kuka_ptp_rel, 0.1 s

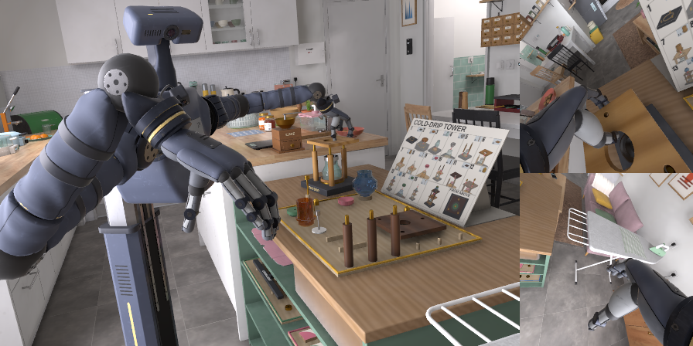R joints -19 70 61 116 81 -97 8, 374 -500 299, 0 0 -100, 100 0 0, 96, tips 15 -12 123, 21 106 124, 4 106 125, -13 107 122, -28 104 102. L joints 109 96 -104 81 70 -63 30, 438 709 194, -2 -1 -100, -75 -66 2, 52, tips 15 -13 124, 23 -80 125, 7 -80 125, -10 -42 56, -22 -41 51. Torso joints 676. Base. Camera 564 -992 496, -27 93 -24, 96 25 -9

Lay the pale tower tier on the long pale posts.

L: PTP_REL {A1 -0.19, A2 0.02, A3 -0.15, A4 -0.02, A5 0.03, A6 0.33, A7 0.08}
L: GRIP(37.0)
